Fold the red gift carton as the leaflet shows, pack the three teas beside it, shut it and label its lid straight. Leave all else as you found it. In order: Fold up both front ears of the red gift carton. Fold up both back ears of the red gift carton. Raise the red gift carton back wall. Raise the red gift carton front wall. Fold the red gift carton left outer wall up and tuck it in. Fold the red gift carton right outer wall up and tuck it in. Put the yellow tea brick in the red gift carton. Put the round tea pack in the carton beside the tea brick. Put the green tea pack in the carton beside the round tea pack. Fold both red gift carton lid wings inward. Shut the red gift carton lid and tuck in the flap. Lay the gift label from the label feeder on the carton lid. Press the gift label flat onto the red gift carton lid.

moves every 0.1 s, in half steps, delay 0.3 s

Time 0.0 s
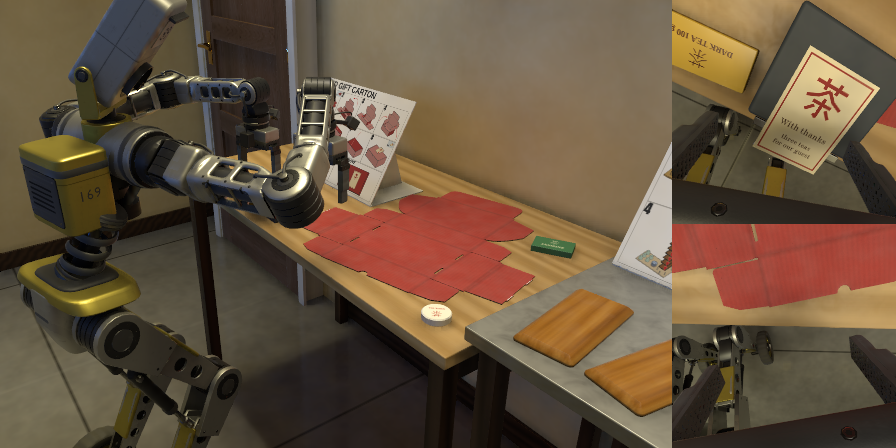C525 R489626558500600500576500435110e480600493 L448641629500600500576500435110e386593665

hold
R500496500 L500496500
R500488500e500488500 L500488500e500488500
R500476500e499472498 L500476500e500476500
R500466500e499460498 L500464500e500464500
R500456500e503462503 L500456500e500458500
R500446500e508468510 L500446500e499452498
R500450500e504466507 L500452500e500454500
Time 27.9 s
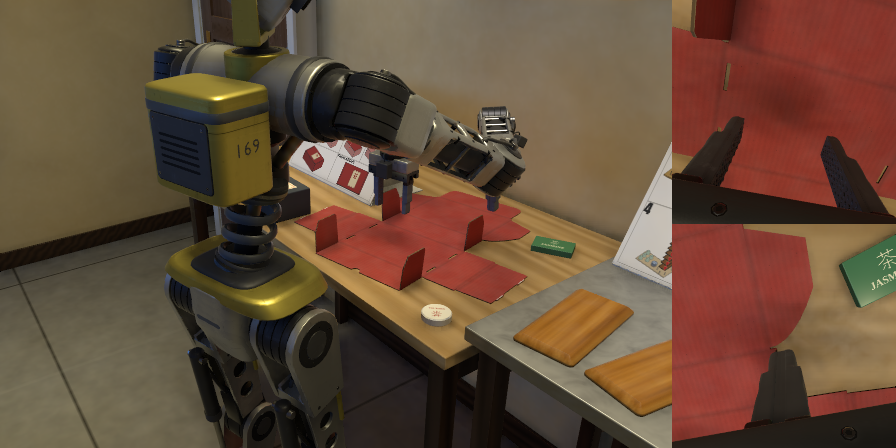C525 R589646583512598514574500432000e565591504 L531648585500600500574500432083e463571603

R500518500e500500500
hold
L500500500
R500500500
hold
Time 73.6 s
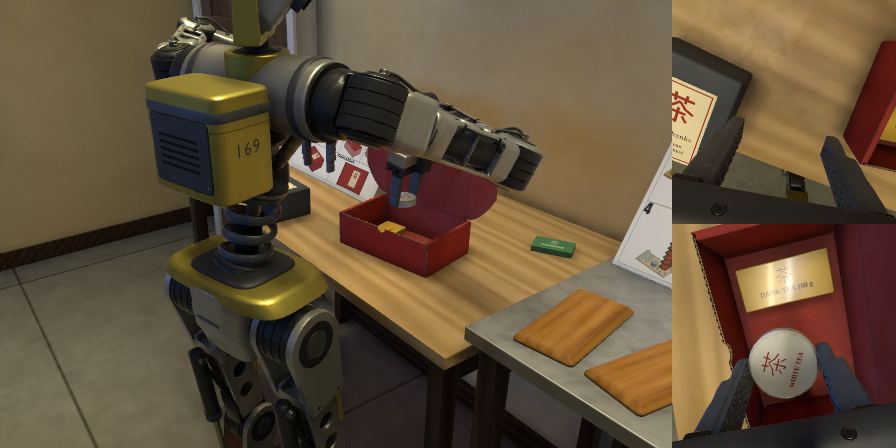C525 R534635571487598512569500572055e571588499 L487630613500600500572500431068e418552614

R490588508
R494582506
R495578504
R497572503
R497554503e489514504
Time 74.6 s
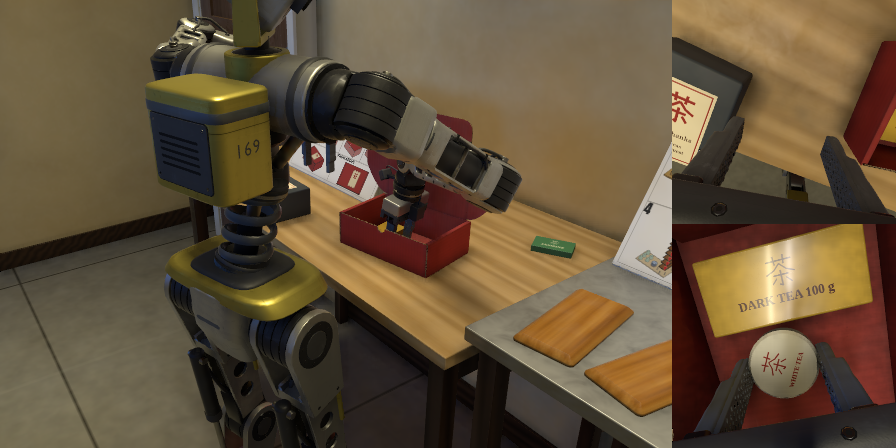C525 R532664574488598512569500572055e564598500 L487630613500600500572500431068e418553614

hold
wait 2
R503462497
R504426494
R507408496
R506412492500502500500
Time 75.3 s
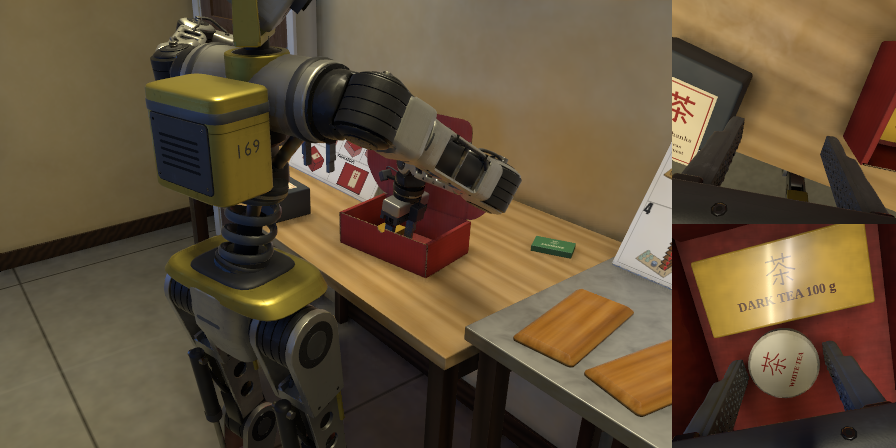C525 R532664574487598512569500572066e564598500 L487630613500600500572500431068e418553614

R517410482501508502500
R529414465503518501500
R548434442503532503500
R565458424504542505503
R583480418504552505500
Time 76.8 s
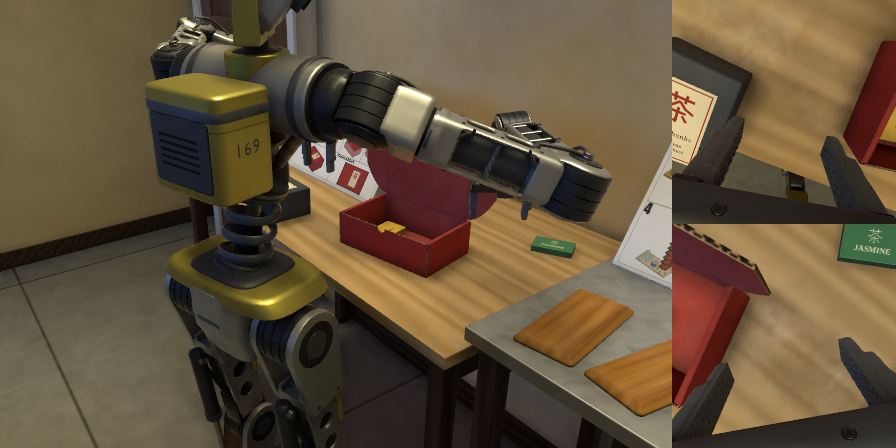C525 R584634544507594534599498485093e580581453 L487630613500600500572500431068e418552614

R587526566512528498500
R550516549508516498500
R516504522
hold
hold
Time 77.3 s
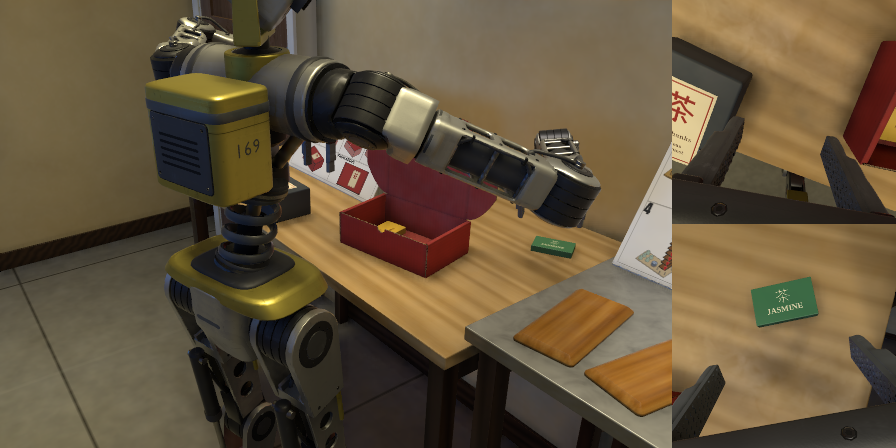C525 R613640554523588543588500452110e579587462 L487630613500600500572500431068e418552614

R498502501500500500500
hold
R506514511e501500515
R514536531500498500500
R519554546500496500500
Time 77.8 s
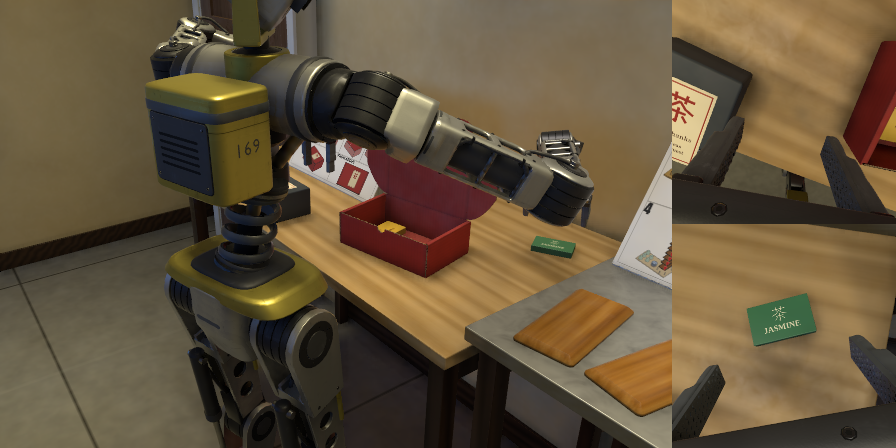C525 R615640557525587543587500450110e579587465 L487630613500600500572500431068e418552614

R521560550
R521564544500498500500
R518568536
R513562525
R507546515
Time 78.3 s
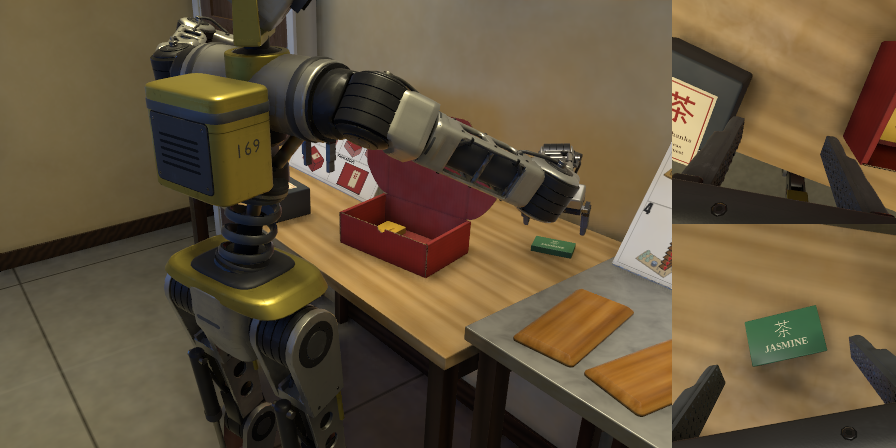C525 R619650565524587544588500452110e577591476 L487630613500600500572500431068e418552614

R504526507
R501512502
hold
R500500500
R500500500500500500472
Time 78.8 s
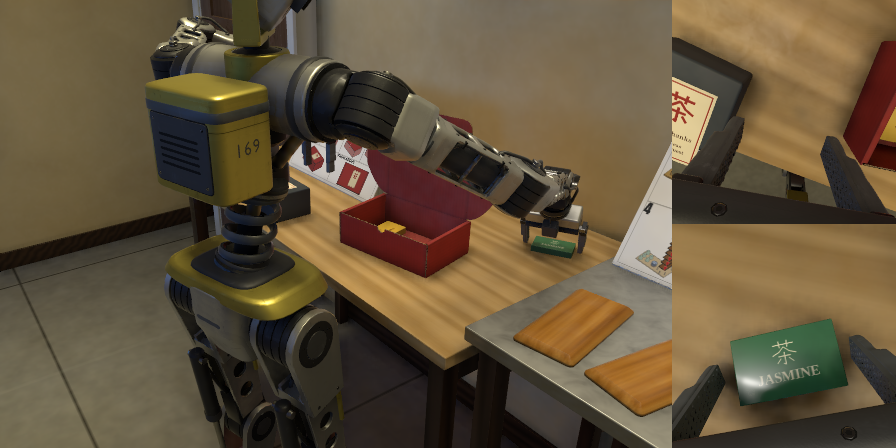C525 R622664571524587544588500452110e571595489 L487630613500600500572500431068e418552614

R500500500
hold
hold
R500500500500500500490
R500500500500500500490
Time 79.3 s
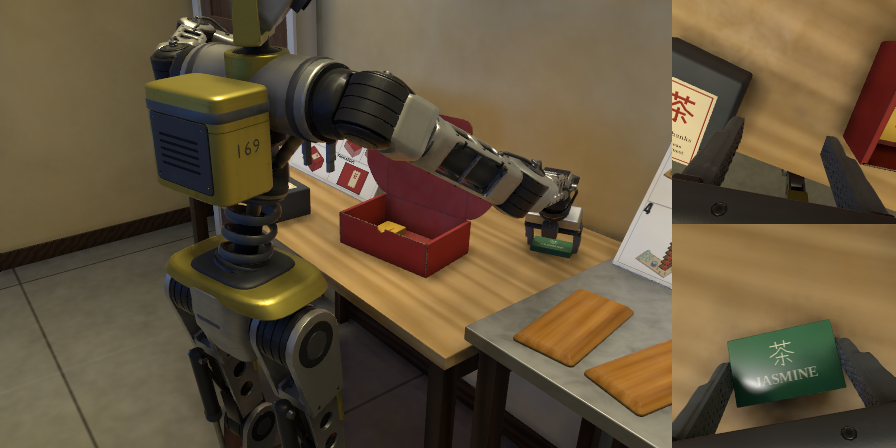C525 R622664571524587544588500452088e571595489 L487630613500600500572500431068e418552614

R500500500500500500490
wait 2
R498476494
R494452487500496500500
R482428470495488504500
R464418455488476508500e533462434
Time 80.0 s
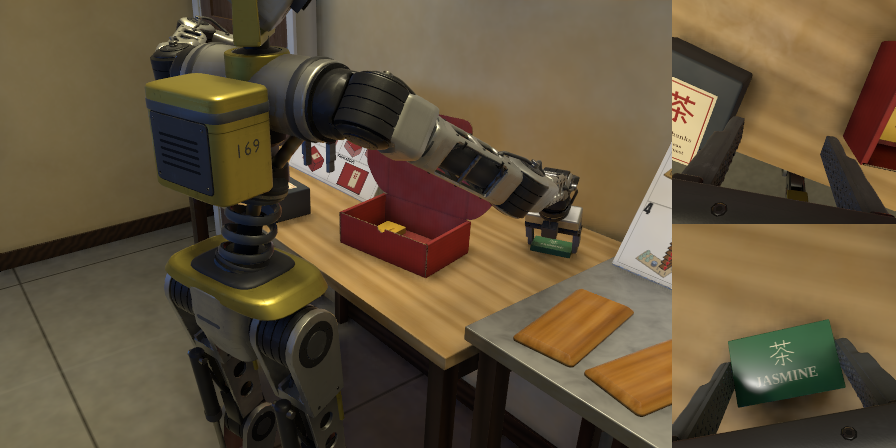C525 R622664571524587544588500452087e571595489 L487630613500600500572500431068e418552614

R446426438483468514500e530462431
R429444426480462521500e523466436
R416456422476458525500
R407460427479454526500
R398464439485450524500
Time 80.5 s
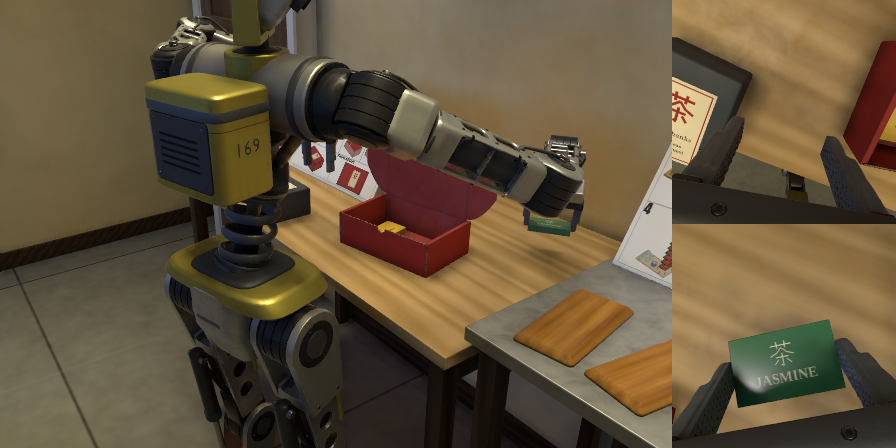C525 R613646560510591539595502469087e578588474 L487630613500600500572500431068e418552614

R391466451490446520500
R388466467497444511500
R386468485506444506500
R387472510514444498500
R395474534518446492500
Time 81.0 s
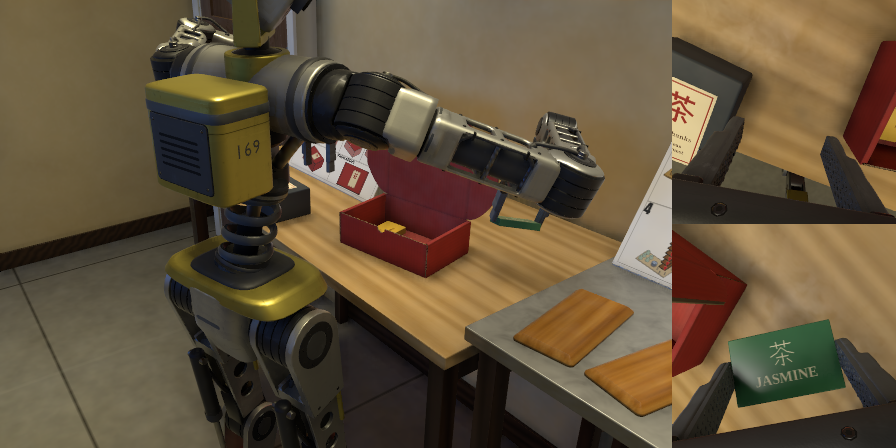C525 R587635543479595523598518511087e580583461 L487630613500600500572500431068e418553614

R403480557519450487500e500510551
R414492572517454486500e497512573
R428520576513460487500
R444542567508468491500
R469534540504482494500
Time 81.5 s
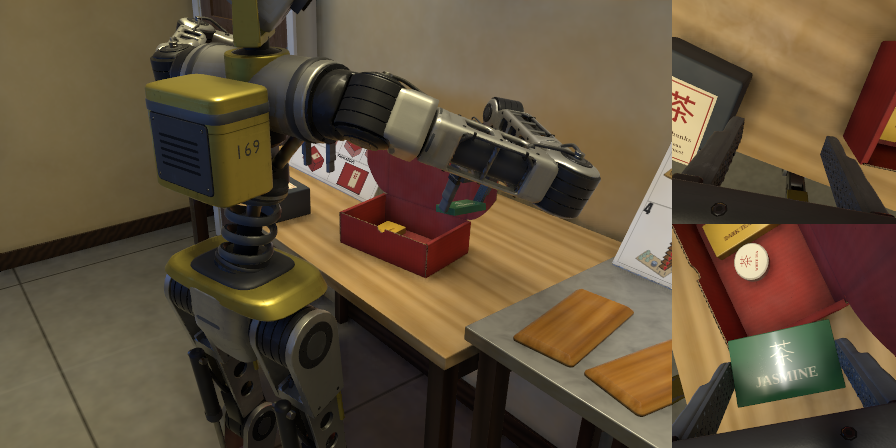C525 R559629551475594524582508557087e580584464 L487630613500600500572500431068e418553614

R490512514
hold
hold
hold
hold
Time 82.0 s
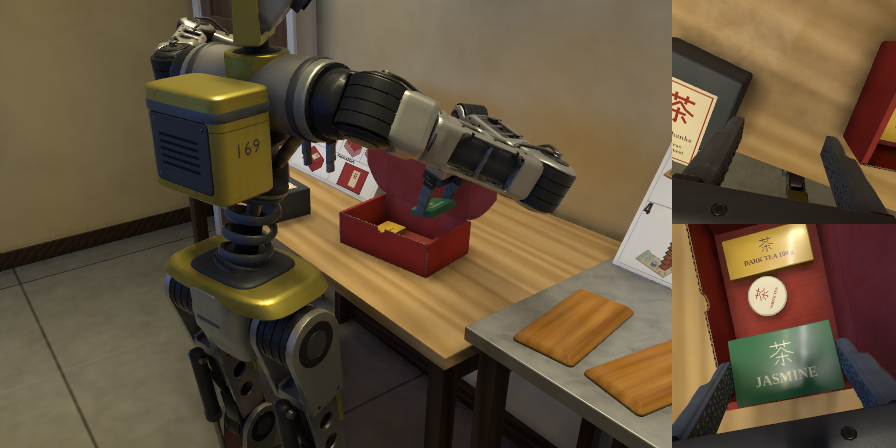C525 R550635562476594524569499572087e577589478 L487630613500600500572500431068e418552614

R496534501500500500508
R491568505500502500500
R488580508
R490574509500500500508
R490572509
R492568507
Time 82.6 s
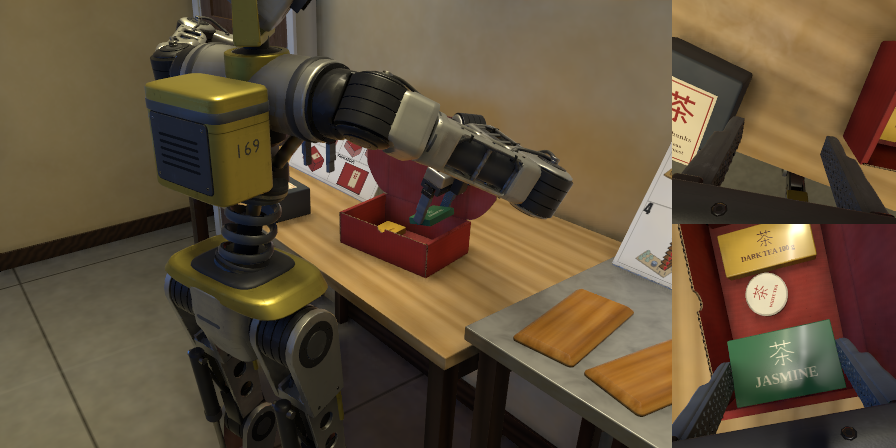C525 R549642562476594524570500572088e576592478 L487630613500600500572500431068e418552614

R494550506500500500508
R497530503
R499522503
R499520503
R498512501
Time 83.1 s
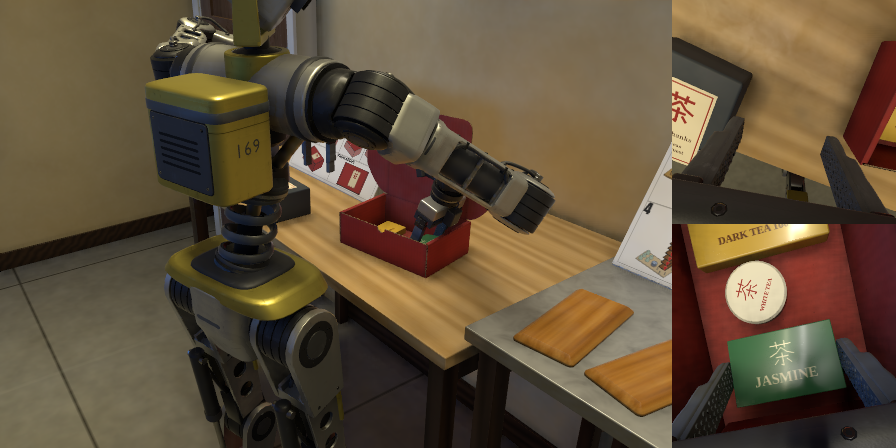C525 R546660565475594524570500572089e571599481 L487630613500600500572500431068e418552614

R498508501500500500514
R498508501499500498510
hold
hold
hold
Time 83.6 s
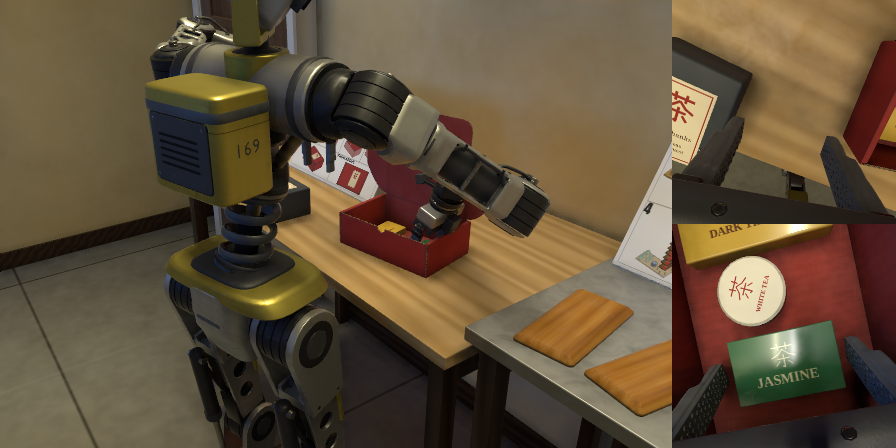C525 R546664565475594524570500572103e570600481 L487630613500600500572500431068e418552614

hold
R504464494 L522482516497516497500
R510428491 L544466532493532492500
R513412489 L549462534492540488500
R511414488 L540470527491542486500
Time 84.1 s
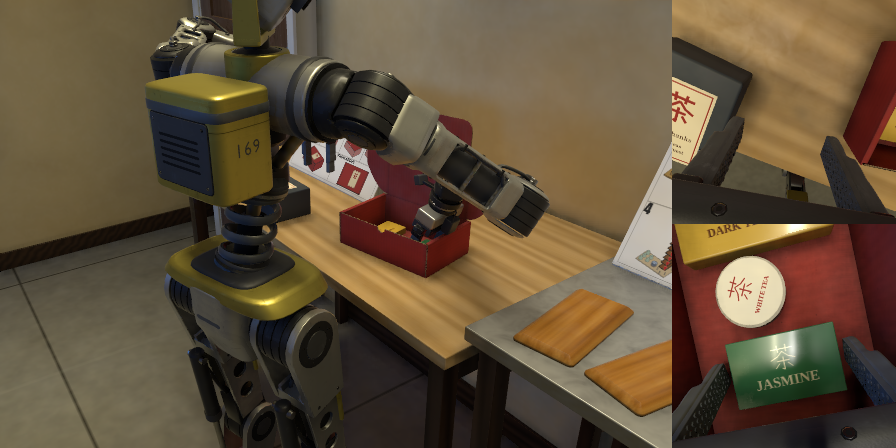C525 R546663565476594524570500572099e570600482 L487630613500600500571500430068e418552614

R509408482501502504500e527460481 L532476519494544481500e502498499
R508402474506502506500 L526480517497546478500
R515406455513502508500 L523482513500548475500
R526412445518502509500 L523484511499552473500
R549418457516500511500 L521484512501554470500
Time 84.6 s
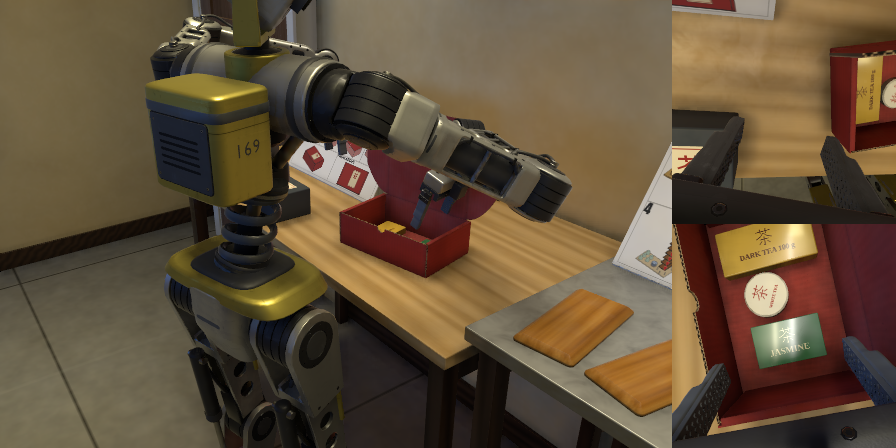C525 R549639561475593526570499571099e576592477 L498621621512599491539487409068e422552614

R572422476515500514500 L520484510502558468500
R589428494511498513500 L520484510502560468500
R595438502508498512500 L520484510502560468500e500514500
R603458506504498511500 L520484508503556470500
R603480506501498508470 L520484508503554472500
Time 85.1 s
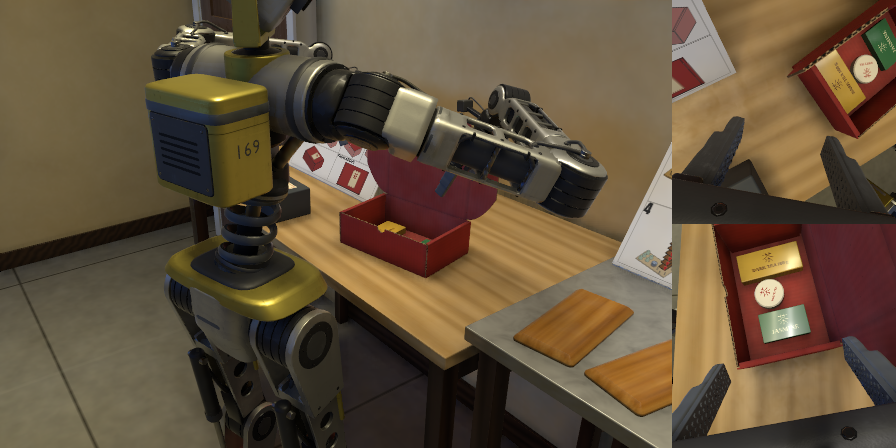C525 R561617551467586539571496570099e581582460 L504617624531593480487484402068e419556614

R575498505500498506500 L518482511504550473500
R543508503501498502460 L518482511503544476464
R521510501500500500463 L513486508501530485500
R511506501 L508490506501518491500
R504504501 L503496503
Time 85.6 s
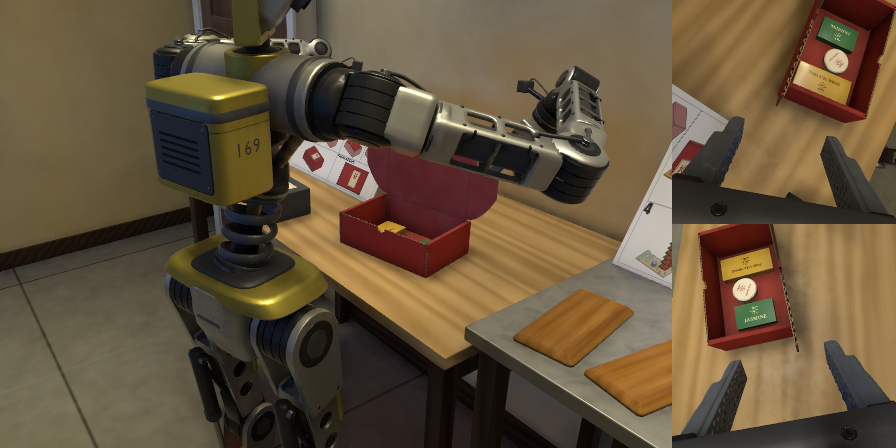C525 R585609553459582540570500572054e582578464 L509612626541584464439496421066e422560614

hold
hold
R490520509 L512518492
R483538518 L522538482
R480546523 L525546479499500503500
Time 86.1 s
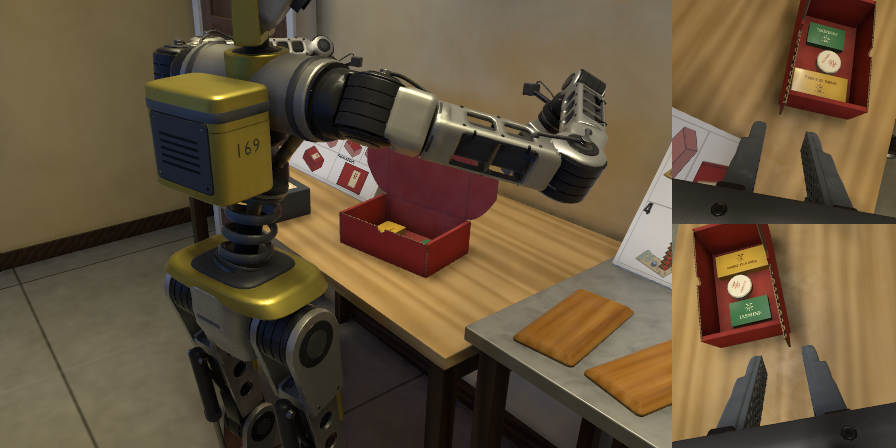C525 R587610553459582540570500571032e582578465 L511610627541582460430500428032e425561614

R480544523499500503500 L523544480e525512500
R480544521 L525544479498500501500
R481544519498500501468 L523542480500500500468
R487526513 L515526487500500500500
R494508506
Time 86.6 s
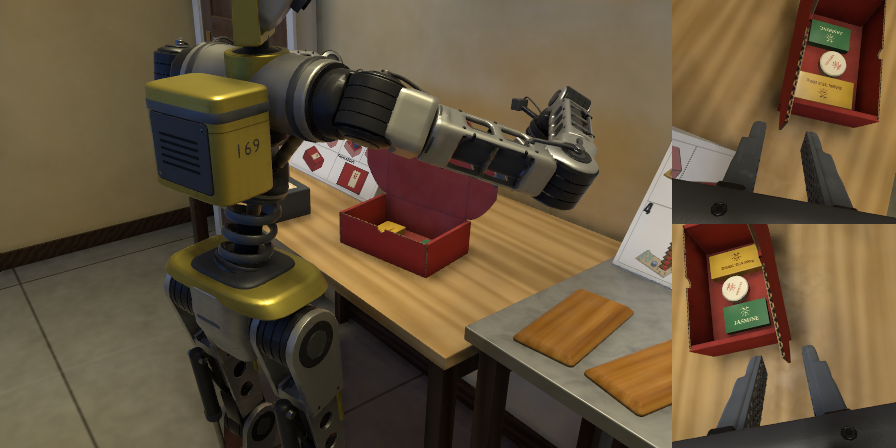C525 R582620558458582540570501572032e581582468 L516620623540582459430499429032e429565614

R500500500
hold
hold
hold
hold
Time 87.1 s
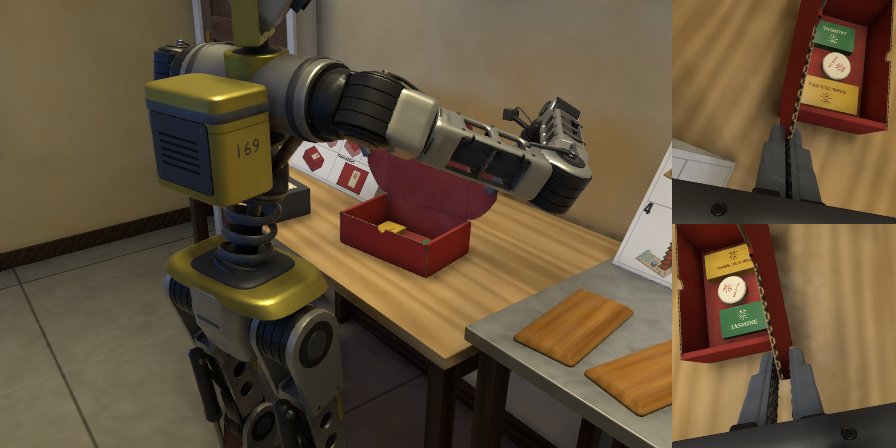C525 R580625560458582539570502571002e580585470 L519624621540582459430498429002e432567613

R500500500500504500500 L499502498500496500500
R494500494500522500500 L495502491500478500500
R486500488500542500500e502494441 L488502483500458500500
R476500485499552498500 L484504476502446499500
R474502485499554498500 L485504473502444499500e439474499
R473502488502554499500 L489504474502444499500
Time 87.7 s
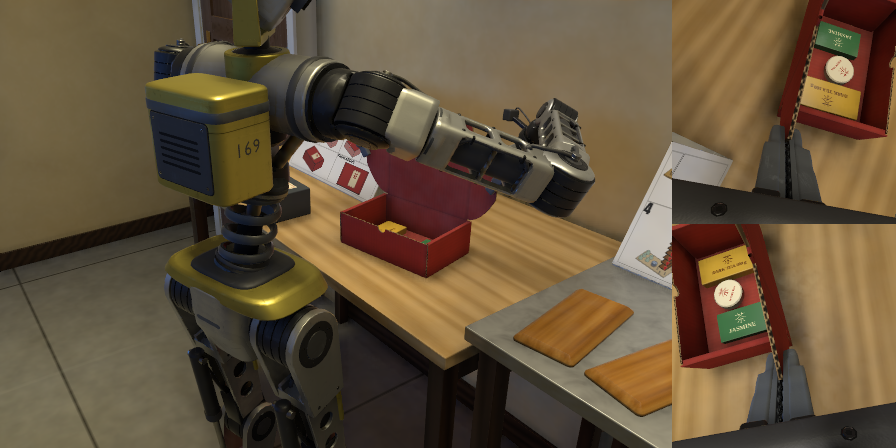C525 R579625559463582543577501563002e580585468 L518624620544582464438499422002e429567614

R472502490502554499500 L491504473502446499500
R471502495501554497500 L491504471500446500500
R470502497502554499500 L493506471500446500500e484506497
R470504499502552499500 L497506472500444500500e497518499
R471504501502552499500 L499506471501444497500e513522500
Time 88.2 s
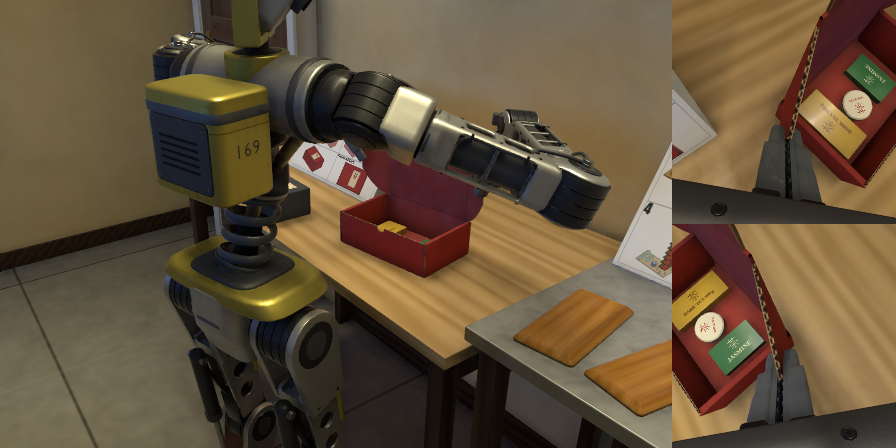C525 R572625555490581557598499518002e579583452 L515625613557581491483501401002e414561613

R472506505504552499500 L503508472501446497500e528528501
R471508507506554498500 L504508473503446495500
R471508507510552497500 L506510473503446491500
R471510507511550496500 L506512473504448488500
R470514506515548495500 L506514473508450485500
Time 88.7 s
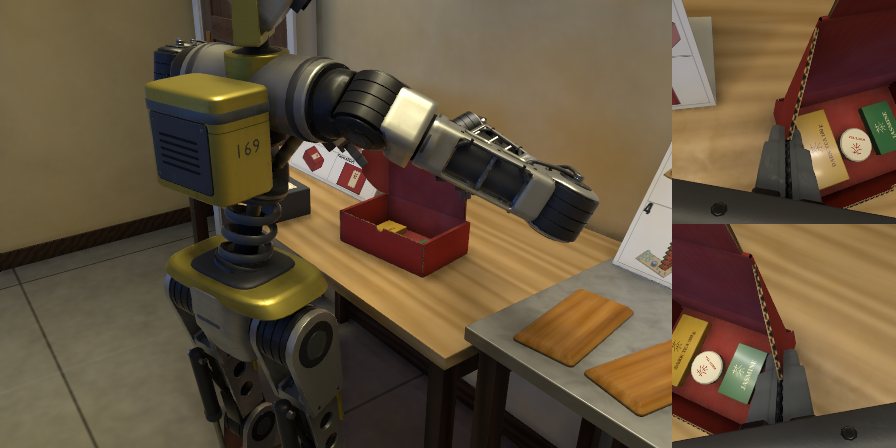C525 R564625555521579558595497469002e577589454 L515625604558579522532502405002e414565613

R470518504520546491500 L502518474510452480500e561554486
R472526497528534482500 L496526476518464473500
R475534489534520474500 L489534478527478468500
R480542483536508469500 L483540480533490466500
R484546482537504467500e470524459 L482542485537496465500
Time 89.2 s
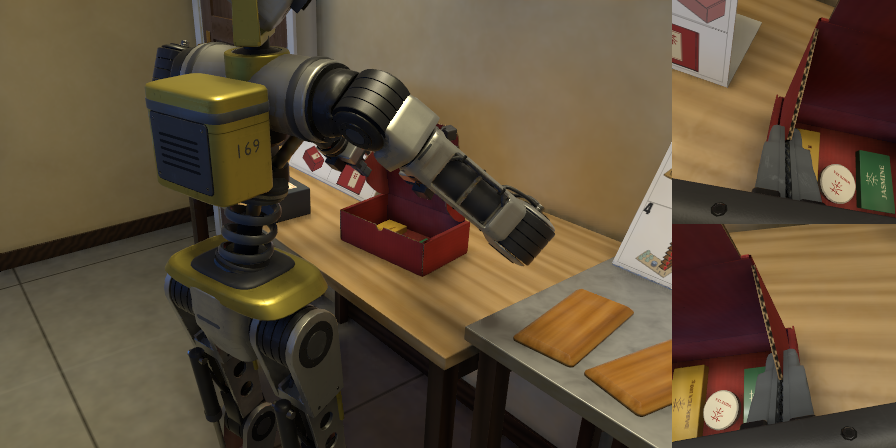C525 R557628556552567553572500431002e568605467 L516628597553567552570499429002e428578611

R488550483537502465500e471522470 L486544488539498464500
R489548487536500467500 L491542490536498467500
R492532490521500480500 L494526494523498480500e513534477
R496514495506500494500
hold
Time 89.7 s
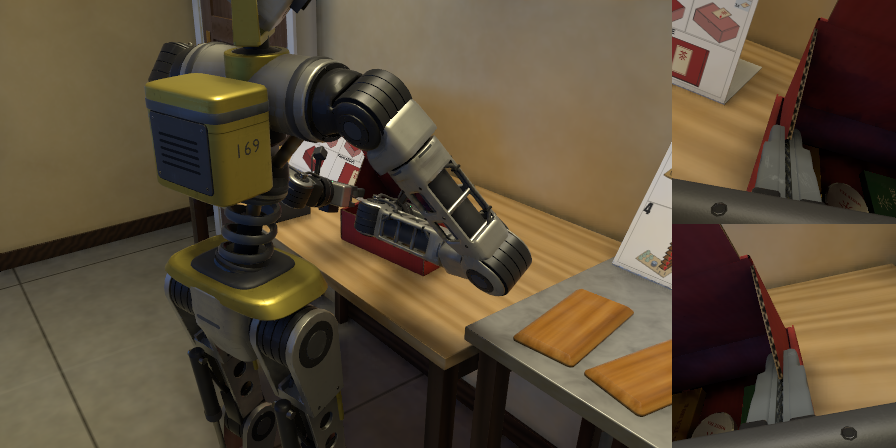C525 R552638553570525567568503427002e558614460 L512639592566526570573496432002e429596603

hold
R505506503498500501516
R503506501
R480496479
R458490450501498502500
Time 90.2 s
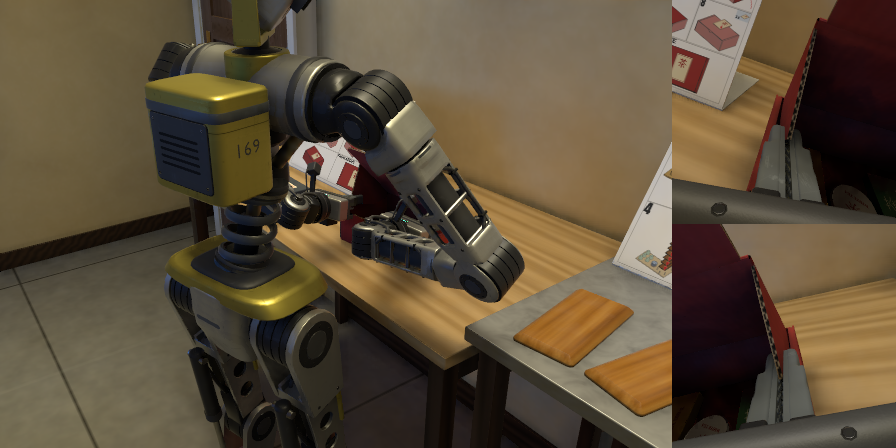C525 R551641552571517568569504427005e555616459 L511641591568517572573496432002e431600600

R484490425501496510500
R529486421500490513510e548436421
R562462459484478490500e572410438
R574436507469466462508e574400463
R576418538462460447500e566398476
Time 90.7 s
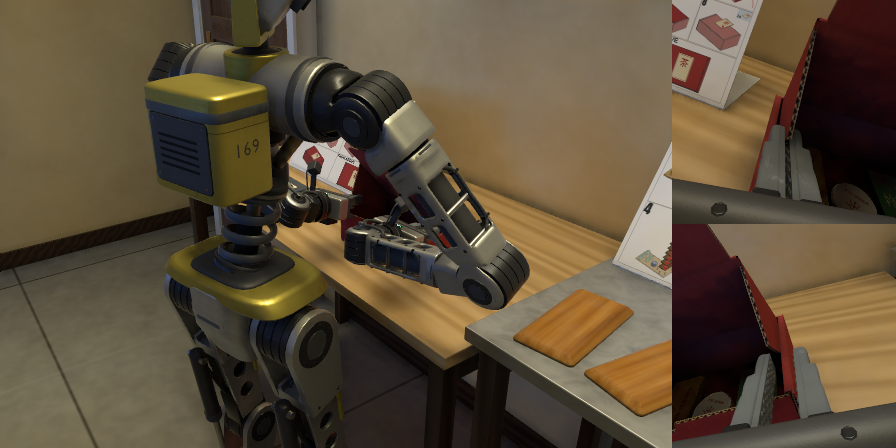C525 R548639541569520570570507429028e555615452 L511641592567518572574496433002e431600600

R574412547461458445508e554398480
R567412550461460445500e543404484
R557414551461462452515
R531432549462476475500
R502452544461494498500
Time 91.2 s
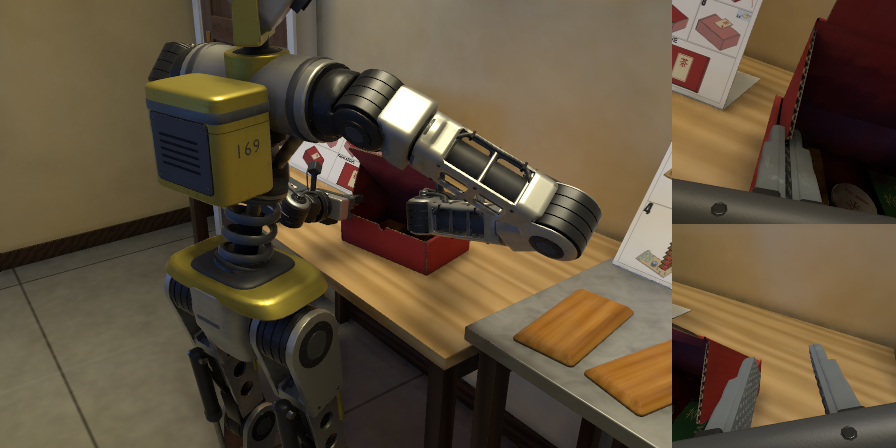C525 R567621545551521583583461459044e573589441 L511641592567518572574496432002e431600600

R486464540459504511500
R480466540456506514513
R471464545451508518500
R462458550446508520514e514478651
R446458554438506522500
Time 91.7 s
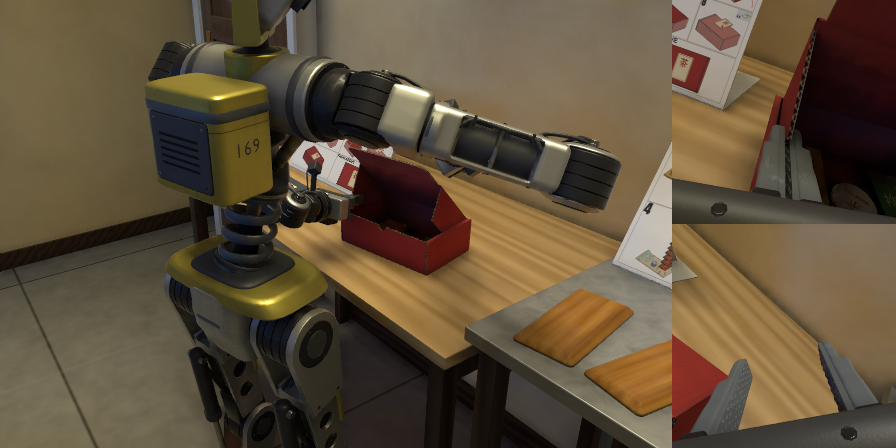C525 R571605558543545578581443488071e580576449 L511641592567518572574496432002e431600600

R430462555432504524504
R410480546434482516500
R391512534442450504505
R385538521454432500500
R381548516458428499500e452486579
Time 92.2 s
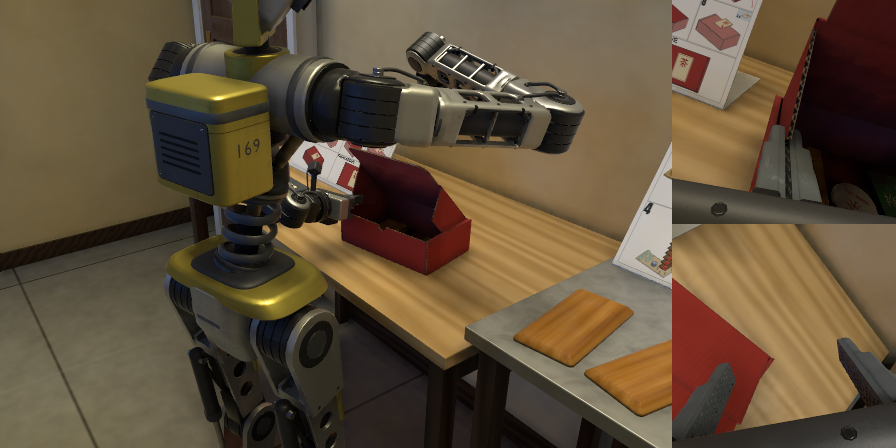C525 R557595572534585540590459512090e581568489 L511641592567518572574496432002e431600600

R410550508468446500500e465484554
R456550500e485502520
R484550490498496501500
R489552487500500500496
R492554488
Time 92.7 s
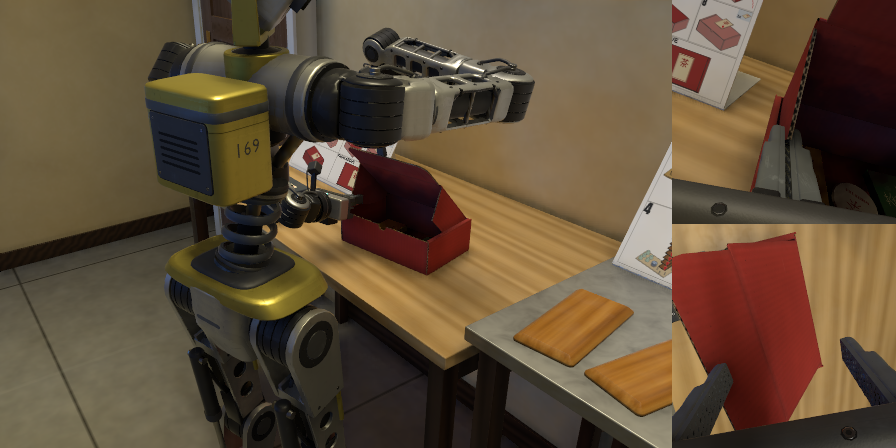C525 R530605576519597518568474569095e569562513 L511641592567518572574496433002e431600600

R498558494502502499495
R504558501
R511556509
hold
R499498496502500499504
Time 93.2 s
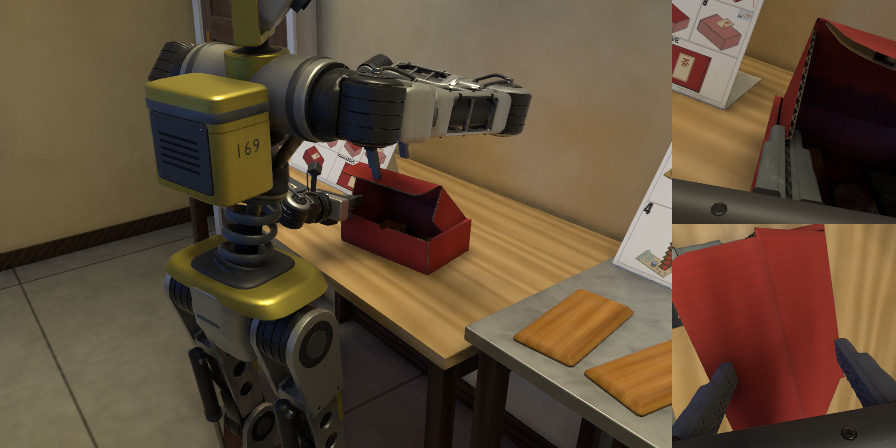C525 R528618574518597517567475570086e569568513 L511642592567518573574497433002e431600600

R492474490
R495464491 L500498500500500500516
R499472496502502499500 L503500503
L506500506
R502498499 L490498489
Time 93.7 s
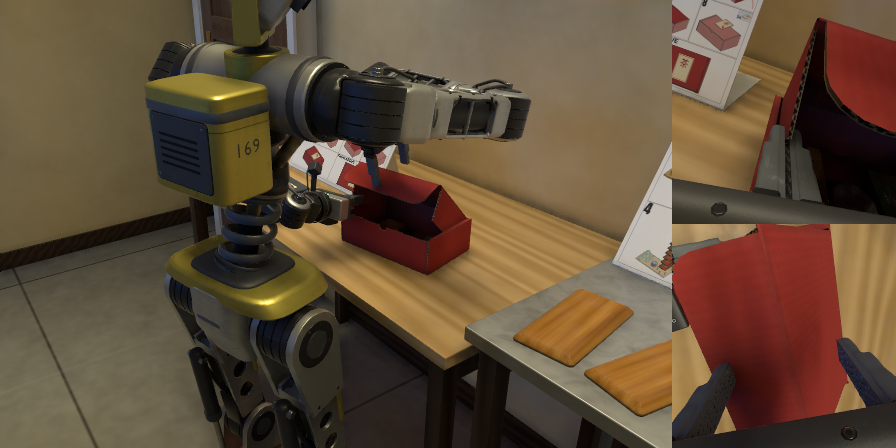C525 R528619573518597518567475570089e569571512 L511641592567518572574496433002e431600600

L462490460
L432494467491510497500e447486511
R500500500 L418502508477528493500e395434539
L437494552463530502500e375388549
L474474576456522521500e394366541
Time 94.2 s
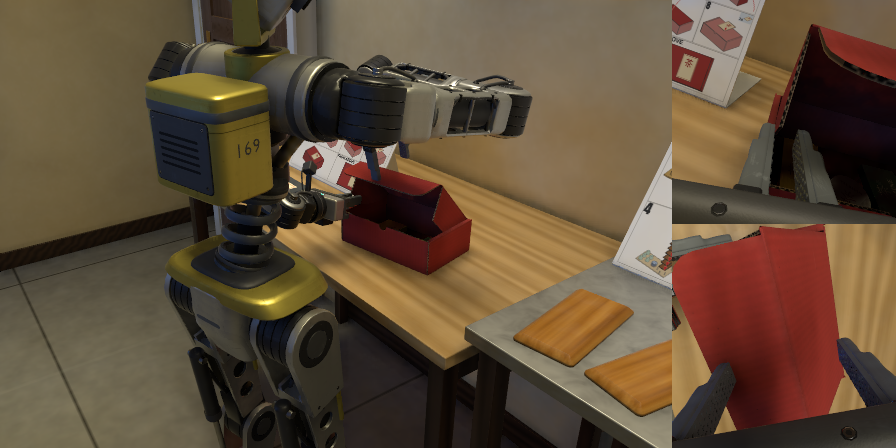C525 R527616573518597518567474569090e569569512 L507640587567518572573496432018e430601599

L512454576459510530500e439374531
L531450563466504532500e484398522
L538452553473500532500
L545460546473500532500
L552468538470500531500
